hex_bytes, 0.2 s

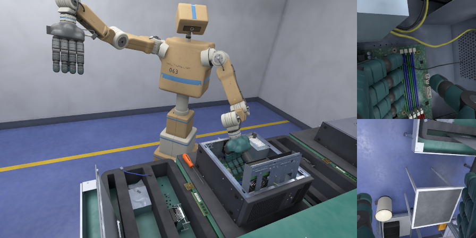R -459 280 885, -3 96 -29, 46 -25 -85, 156, tips 0 -96 181, 43 93 184, 14 93 184, -14 93 184, -43 93 184. L 397 692 761, 38 84 -39, 24 -49 -83, 45, tips 0 37 180, 43 -34 183, 14 -34 183, -14 -34 183, -43 -34 183. Camera 885, 4 49 87, 100 -9 0

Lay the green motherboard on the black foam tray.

8007FF8008008008000008008008008008008008008008008008008008008008007E97D8880800800800B4A800800800800800800800800800800800800800800800
